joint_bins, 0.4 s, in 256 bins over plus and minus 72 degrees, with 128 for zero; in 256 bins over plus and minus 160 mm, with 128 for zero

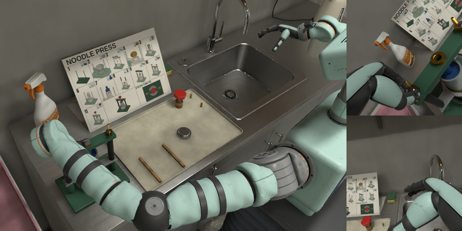R joints -15 92 35 136 -116 50 -98, 397 -271 344, 34 73 -60, 92 -40 3, 81, tips 13 -10 103, 18 89 104, 3 90 105. L joints 45 83 -29 65 122 -79 -3, 517 553 227, 0 0 -100, -96 26 0, 13, tips 26 -27 103, 15 -54 105, 3 -52 104. Torso joints 343. Base. Camera -88 759 996, 47 -53 -71, -69 -72 8

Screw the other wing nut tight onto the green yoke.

128 128 129 128 128 129 128 255 128 128 128 128 128 128 128 128 128 136 120 130 111 140 108 104 55 128 131 129 128 125 128 128 127 128 128 128 128 128
